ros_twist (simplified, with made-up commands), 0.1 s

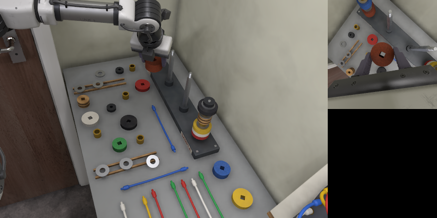R 818 50 1005, 39 16 -91, 39 -92 0, 55. Base. Camera 250 -369 1555, 57 36 -74, 61 -79 8

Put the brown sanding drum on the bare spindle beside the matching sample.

twist: {linear: {x: 0.139, y: 0.001, z: 0.050}, angular: {x: -0.01, y: 0.05, z: -0.57}}
gripper: {position: 0.049}
cmd_vel: {linear: {x: 0.000, y: 0.000}, angular: {z: 0.00}}
